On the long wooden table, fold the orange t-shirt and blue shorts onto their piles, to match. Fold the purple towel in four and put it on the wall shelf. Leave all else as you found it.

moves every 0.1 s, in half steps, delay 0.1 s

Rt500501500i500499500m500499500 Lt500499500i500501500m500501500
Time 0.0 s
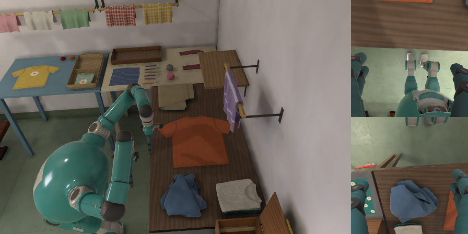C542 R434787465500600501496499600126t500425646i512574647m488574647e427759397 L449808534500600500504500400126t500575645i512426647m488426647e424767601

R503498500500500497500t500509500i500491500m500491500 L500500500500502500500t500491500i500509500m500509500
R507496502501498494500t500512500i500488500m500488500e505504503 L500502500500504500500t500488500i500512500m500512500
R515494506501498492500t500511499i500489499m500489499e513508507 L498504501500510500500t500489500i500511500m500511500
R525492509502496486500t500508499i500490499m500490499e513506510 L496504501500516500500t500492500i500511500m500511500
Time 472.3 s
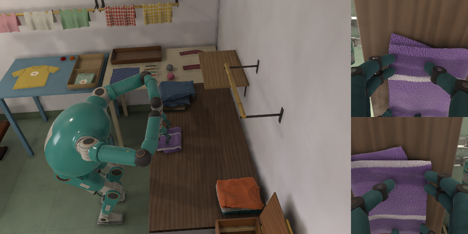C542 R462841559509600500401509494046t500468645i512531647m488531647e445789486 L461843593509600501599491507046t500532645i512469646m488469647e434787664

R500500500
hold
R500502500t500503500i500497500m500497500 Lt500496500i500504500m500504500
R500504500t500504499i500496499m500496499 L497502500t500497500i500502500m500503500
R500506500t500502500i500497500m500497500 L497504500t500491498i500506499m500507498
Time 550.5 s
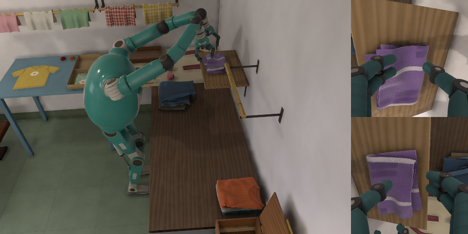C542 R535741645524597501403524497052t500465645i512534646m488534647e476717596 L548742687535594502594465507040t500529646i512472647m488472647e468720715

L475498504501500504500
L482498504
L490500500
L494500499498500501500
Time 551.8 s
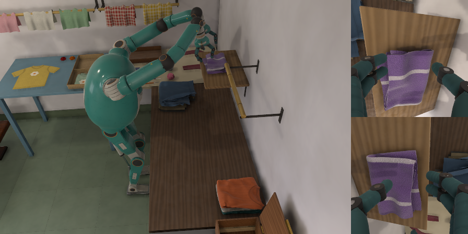C542 R536741645524597501403524497052t500465645i512534646m488534647e476717596 L543742691539592502592461506082t500550646i512451647m488451647e464721728

L496502541501500482500
L495500539500500480500
L495502539501502482500
L495504539501502482500
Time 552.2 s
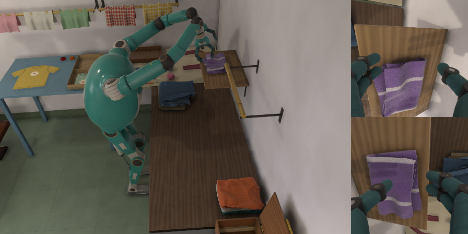C542 R536741645524597501403524497052t500465645i512534646m488534647e476717596 L543742700551586503586449505089t500553646i512447647m488447647e459724740

L496504541499500483500
L496504541499500483500
L497504538500502480500
L497506538501502479500
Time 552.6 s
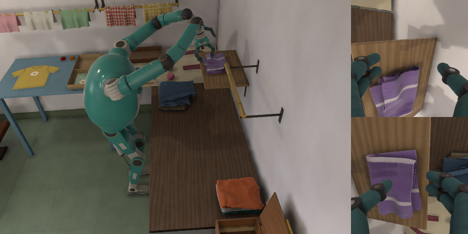C542 R536741645524597501403524497052t500465645i512534646m488534647e476717596 L542743709563578502578437505089t500554646i512447647m488447647e452728751

L495510539501500479500
L494514538502500476500
L493518536502500476500
L494520535500500477500
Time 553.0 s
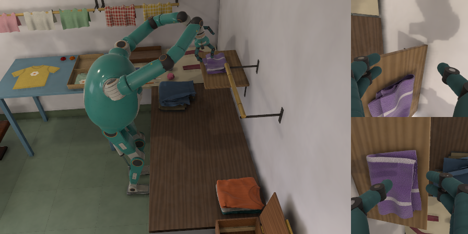C542 R536741645524597501403524497052t500465645i512534646m488534647e476717596 L541745717575566503566425503090t500554646i512447647m488447647e443732761

L494522535501500479500
L494524535501502479500
L495522529501502482500
L496518524500500484500
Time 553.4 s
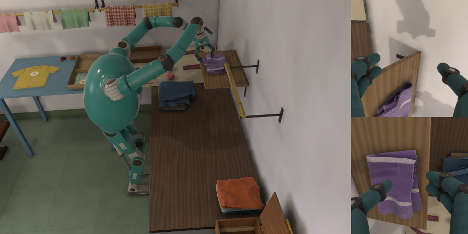C542 R536741645524597501403524497052t500465645i512534647m488534647e476717596 L540749723584555503555416502090t500554646i512447647m488447647e435735766

L497512515501500489500
L496508508501500494500
hold
hold
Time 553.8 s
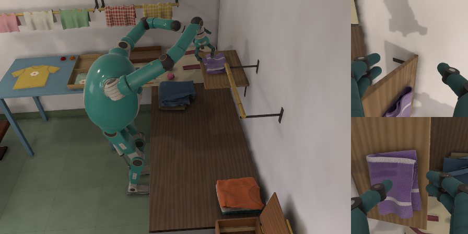C542 R535741645524597501403524497052t500465645i512534646m488534647e476717596 L539751727588547503547412502090t500554646i512447647m488447647e430737770

hold
R497500500t500492500i500509500m500509500 L499500498t500508500i500492500m500492500
R493500498t500483500i500517500m500517500 L493498498t500517500i500484500m500484500
R488500494500500497500t500477500i500524500m500524500 L486496495t500520499i500482500m500482500
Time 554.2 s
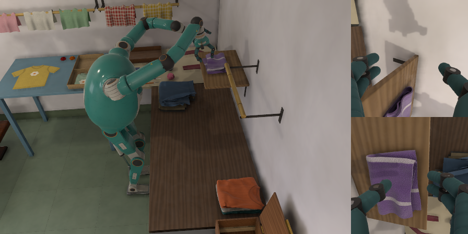C542 R535741645524597501403524497068t500457646i512542647m488542647e476717595 L539751727588547503547412502106t500562646i512439647m488439647e430737770

R482500494502498493500t500475500i500526500m500524500 L481496492500500503500
R475500491501498492500t500477500i500525500m500520501 L474496490501500504500t500505500i500494500m500494500
R470500488500498490500t500486500i500516499m500512500e502498448 L468494485501500504500t500501500i500498500m500498500
R465502484501498489500m500509499e499490440 L464494483499498506500
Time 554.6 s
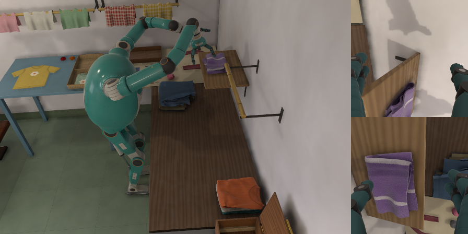C542 R531741643530596501405530496122t500430646i512571647m488568648e478718588 L534751725587549503549413502126t500575646i512426647m488426647e428736770

R461502482501498489500t500495499e494486441 L462494481499498506500
R460506481501498489500t500497499e495492445 L460496481501500507500
R462504484500498487500t500499500e495496451 L460494481501500507500
R464506483500498487500 L461496480501500507500
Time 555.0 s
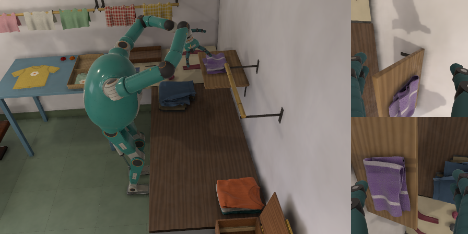C542 R522741639540591502409540495126t500424645i512574646m488574647e477715573 L524749720585553504553415502126t500575646i512426647m488426647e425733771

R464504483501498489500 L461498480499500506500
R465504481501498489500 L461496480499498506500
R464506480501498489500 L461498480499498506500
R466506479501500489500 L463500478499500508500
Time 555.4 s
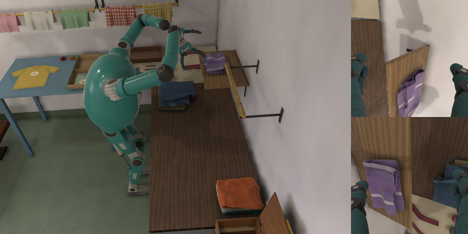C542 R514743635549587503413549494126t500425646i512574646m488574647e475716564 L516749716582556504556417503126t500575645i512426647m488426647e424731771

R467508480501500489500 L463502478499500508500
R467510480500500490500 L463502478501500507500
R467510477501500492500 L463502478501500507500
R467512477501500492500 L462504477499500508500
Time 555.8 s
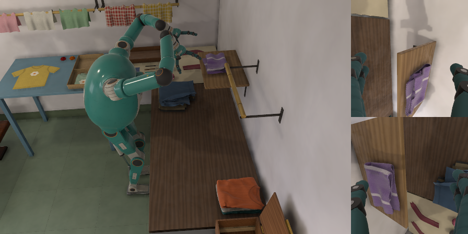C542 R508744631556583504417556494126t500425646i512574646m488574647e474716559 L509749712580560504560420503126t500575645i512426647m488426647e424730771

R469514476501500492500 L463504476499498508500
R469516476500500490500 L463506476501498507500e508488494
R469518476500500490500 L463508476501500507500
R469520476500500490500 L464508477499500508500
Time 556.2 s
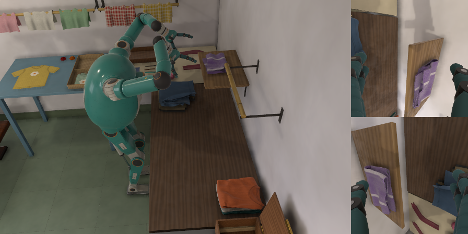C542 R500748626563578504422563495126t500425646i512574646m488574647e472717551 L499751706576565505565424504126t500575645i512426647m488426647e425728769

R472520477501500492500 L466510476499500508500
R473520475501500492500 L466510476501500507500
R476518478501500492500 L470508478499498506500
R481514482501500492500 L475508481499498506500
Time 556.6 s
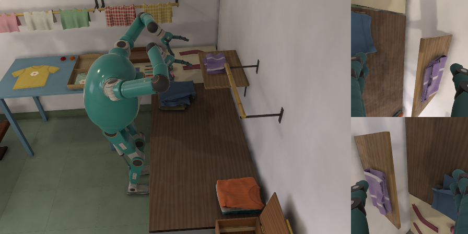C542 R495752621568574504427568495126t500425646i512574646m488574647e470718547 L493753701573568505568427504126t500575645i512426647m488426647e427727768

R485512487 L482506486499500506500
R490510490500500497500 L488504491
R495506494 L492502493
R498502497 L496502498
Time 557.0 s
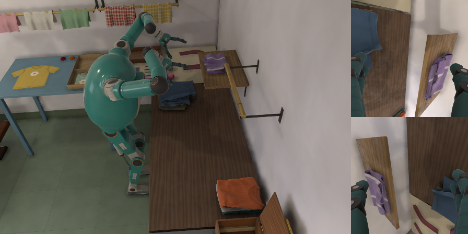C542 R492754618571571505429571495126t500425646i512574646m488574647e469719544 L489754698571571505570429505126t500575645i512426647m488426647e430726767

hold
hold
hold
hold
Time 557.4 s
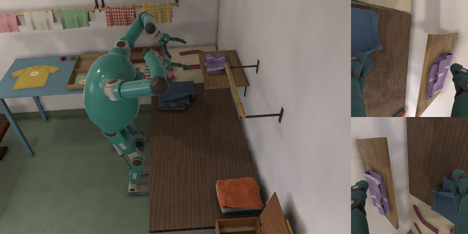C542 R492754618570571505429571495126t500425646i512574646m488574647e469719544 L489754699571571505570429505126t500575645i512426647m488426647e430726767

hold
hold
hold
hold
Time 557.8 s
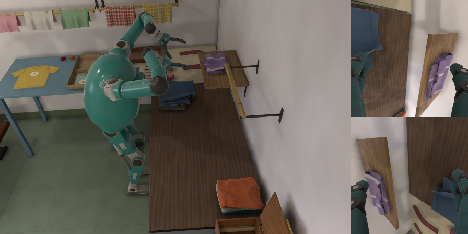C542 R492754618570571505429571495126t500425646i512574646m488574647e469719544 L489754699571571505570429505126t500575645i512426647m488426647e430726767

hold
hold
hold
hold
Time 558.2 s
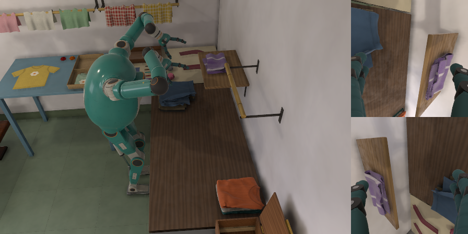C542 R492754618570571505429571495126t500425646i512574646m488574647e469719544 L489754699571571505570429505126t500575645i512426647m488426647e430726767

done
